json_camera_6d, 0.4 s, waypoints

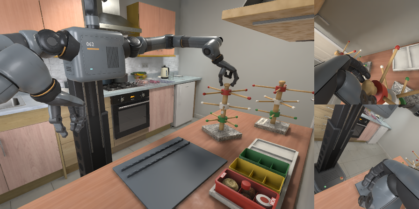R -265 76 481, -1 96 30, 29 -28 91, 22, tips 17 28 123, 25 67 125, 6 66 125, -13 40 66. L 400 -119 909, 3 94 34, -99 -2 16, 40, tips 16 -19 124, 26 -75 125, 6 -76 124, -13 -41 60. Base. Camera 474, 0 -95 -30
{"right": {"position": [-0.265, 0.076, 0.481], "rotation": [-0.957, -0.091, 0.277, 0.291, -0.282, 0.914], "gripper": 0.022, "thumb": [0.017, 0.028, 0.123], "index": [0.025, 0.067, 0.125], "middle": [0.006, 0.066, 0.125], "ring": [-0.013, 0.040, 0.066]}, "left": {"position": [0.400, -0.119, 0.909], "rotation": [-0.155, 0.342, -0.927, -0.987, -0.023, 0.156], "gripper": 0.040, "thumb": [0.016, -0.019, 0.124], "index": [0.026, -0.075, 0.125], "middle": [0.006, -0.076, 0.124], "ring": [-0.013, -0.041, 0.060]}, "base": [0.000, 0.000, 0.000]}

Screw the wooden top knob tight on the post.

{"right": {"position": [-0.265, 0.076, 0.481], "rotation": [-0.957, -0.091, 0.277, 0.291, -0.282, 0.914], "gripper": 0.022, "thumb": [0.017, 0.027, 0.124], "index": [0.025, 0.067, 0.125], "middle": [0.006, 0.066, 0.125], "ring": [-0.013, 0.040, 0.066]}, "left": {"position": [0.402, -0.120, 0.909], "rotation": [0.447, 0.292, -0.845, -0.894, 0.180, -0.411], "gripper": 0.043, "thumb": [0.016, -0.017, 0.123], "index": [0.027, -0.076, 0.124], "middle": [0.006, -0.076, 0.125], "ring": [-0.013, -0.041, 0.066]}, "base": [0.000, 0.000, 0.000]}
